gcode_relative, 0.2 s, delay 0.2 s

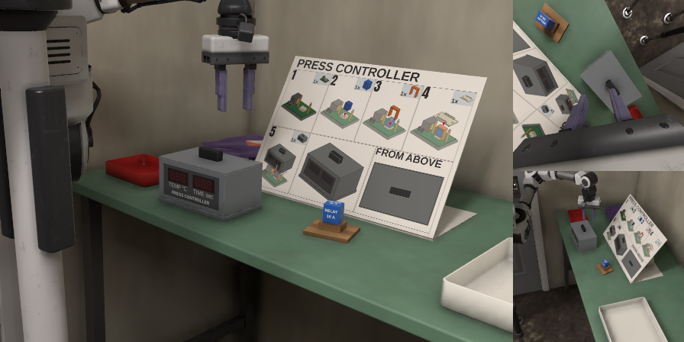R 628 -29 199, 1 -1 -100, -88 47 -1, 39. Base. Camera -283 -717 394, 79 55 -27, 58 -81 4

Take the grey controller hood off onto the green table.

G91 G1 X-3.5 Y11.6 Z-14.2 A-0.3 B0.3 C8.0 S39.2
